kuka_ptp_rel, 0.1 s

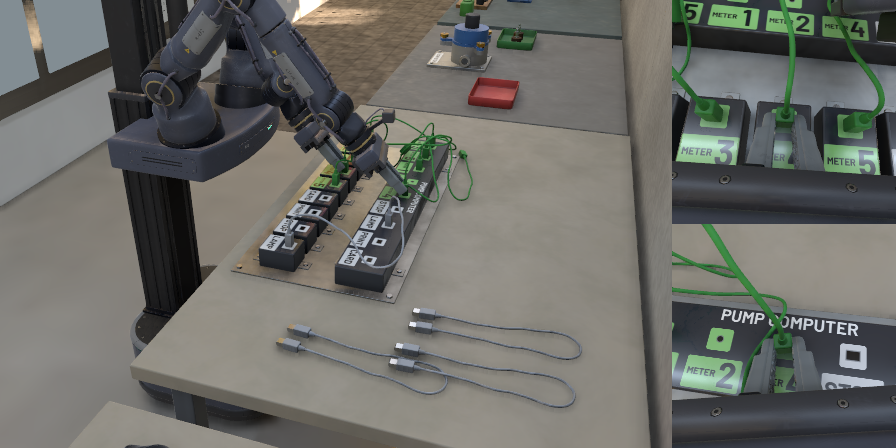R joints -2 43 -8 103 7 -8 -29, 606 -196 68, 65 13 -75, 21 -98 2, 15. L joints -74 66 -29 103 -67 21 121, 442 -126 65, 66 0 -75, 1 -100 0, 15. Torso joints 526. Base. Camera 924 -1504 754, -29 81 -50, 94 34 0

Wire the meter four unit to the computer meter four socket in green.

R: PTP_REL {A1 -0.40, A2 -0.88, A3 -0.21, A4 0.39, A5 0.07, A6 0.00, A7 0.02}
R: GRIP(0.0)
L: PTP_REL {A1 -0.33, A2 -0.68, A3 -0.21, A4 0.11, A5 0.06, A6 0.40, A7 -0.22}
L: GRIP(0.3)
